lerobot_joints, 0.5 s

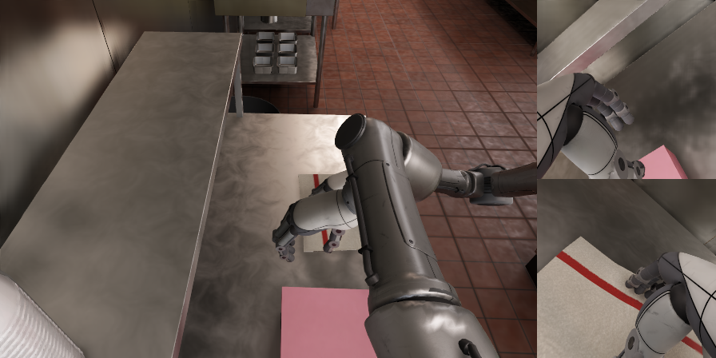R joints -9 38 5 135 32 -82 18, 460 -420 16, 2 -1 -100, 100 5 2, 104, tips 9 -10 133, 25 112 135, 6 113 135, -11 113 131. L joints 103 21 -73 89 -114 89 -90, 560 -150 245, 1 0 -100, -100 0 -1, 49, tips 13 -18 134, 25 -83 136, 6 -84 135, -11 -84 131. Torso joints 750. Camera 616 230 787, 3 -71 -71, -100 -4 0
{"right_j1.pos": -8.9, "right_j2.pos": 38.2, "right_j3.pos": 4.5, "right_j4.pos": 134.7, "right_j5.pos": 31.7, "right_j6.pos": -82.3, "right_j7.pos": 18.5, "right_grip.pos": 100, "right_thumb_x.pos": 8.7, "right_thumb_y.pos": -10.1, "right_thumb_z.pos": 133.0, "right_index_x.pos": 24.8, "right_index_y.pos": 112.4, "right_index_z.pos": 134.9, "right_middle_x.pos": 6.5, "right_middle_y.pos": 113.3, "right_middle_z.pos": 135.2, "right_ring_x.pos": -11.4, "right_ring_y.pos": 113.2, "right_ring_z.pos": 131.3, "left_j1.pos": 102.8, "left_j2.pos": 21.0, "left_j3.pos": -73.4, "left_j4.pos": 89.1, "left_j5.pos": -114.1, "left_j6.pos": 89.3, "left_j7.pos": -90.4, "left_grip.pos": 47, "left_thumb_x.pos": 13.3, "left_thumb_y.pos": -18.1, "left_thumb_z.pos": 133.8, "left_index_x.pos": 24.8, "left_index_y.pos": -83.2, "left_index_z.pos": 135.6, "left_middle_x.pos": 6.3, "left_middle_y.pos": -83.6, "left_middle_z.pos": 135.1, "left_ring_x.pos": -11.2, "left_ring_y.pos": -84.5, "left_ring_z.pos": 131.3, "t1.pos": 750.4}

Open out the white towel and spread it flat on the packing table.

{"right_j1.pos": -4.8, "right_j2.pos": 32.3, "right_j3.pos": -6.7, "right_j4.pos": 138.5, "right_j5.pos": 19.1, "right_j6.pos": -89.5, "right_j7.pos": 26.6, "right_grip.pos": 100, "right_thumb_x.pos": 8.8, "right_thumb_y.pos": -8.1, "right_thumb_z.pos": 133.0, "right_index_x.pos": 24.9, "right_index_y.pos": 112.2, "right_index_z.pos": 134.9, "right_middle_x.pos": 7.4, "right_middle_y.pos": 110.7, "right_middle_z.pos": 136.1, "right_ring_x.pos": -11.4, "right_ring_y.pos": 113.0, "right_ring_z.pos": 131.4, "left_j1.pos": 105.0, "left_j2.pos": 16.9, "left_j3.pos": -72.7, "left_j4.pos": 88.2, "left_j5.pos": -113.1, "left_j6.pos": 91.5, "left_j7.pos": -87.3, "left_grip.pos": 47, "left_thumb_x.pos": 13.4, "left_thumb_y.pos": -17.9, "left_thumb_z.pos": 133.6, "left_index_x.pos": 24.7, "left_index_y.pos": -82.7, "left_index_z.pos": 135.6, "left_middle_x.pos": 6.3, "left_middle_y.pos": -83.8, "left_middle_z.pos": 135.4, "left_ring_x.pos": -11.3, "left_ring_y.pos": -84.3, "left_ring_z.pos": 131.3, "t1.pos": 750.4}
